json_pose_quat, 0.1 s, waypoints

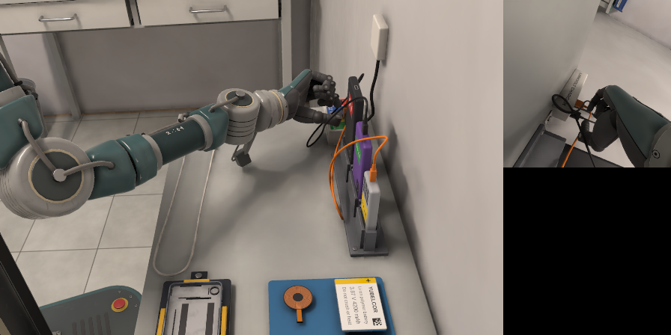R 647 -177 70, 90 -36 -25, 38 92 4, 9, tips 17 30 107, 18 64 108, 6 44 73, -10 41 63, -22 40 56. Base. Camera 253 -896 597, 22 75 -63, 94 -33 -6
{"arm": {"position": [0.647, -0.177, 0.070], "rotation": [0.605, 0.166, 0.772, -0.106], "gripper": 0.009, "thumb": [0.017, 0.030, 0.107], "index": [0.018, 0.064, 0.108], "middle": [0.006, 0.044, 0.073], "ring": [-0.010, 0.041, 0.063], "little": [-0.022, 0.040, 0.056]}, "base": [0.000, 0.000, 0.000]}

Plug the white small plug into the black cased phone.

{"arm": {"position": [0.573, -0.153, 0.086], "rotation": [0.497, 0.265, 0.826, -0.041], "thumb": [0.017, 0.029, 0.107], "index": [0.017, 0.064, 0.108], "middle": [0.006, 0.044, 0.074], "ring": [-0.010, 0.041, 0.066], "little": [-0.022, 0.040, 0.059]}, "base": [0.000, 0.000, -0.001]}
